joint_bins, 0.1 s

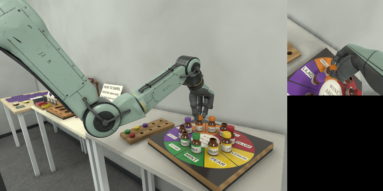R joints -14 22 93 10 -80 -16, 675 203 105, 0 0 -100, 86 52 0, 20, tips 20 33 149, 31 71 150, 8 72 150, -14 52 67. Torso joints 692. Base. Camera 307 -401 384, 19 95 -24, 97 -22 -8

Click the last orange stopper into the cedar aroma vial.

128 128 127 128 128 128 43 128 128 128 128 129 128 128 129 128 128 128 128 128 128 128 128
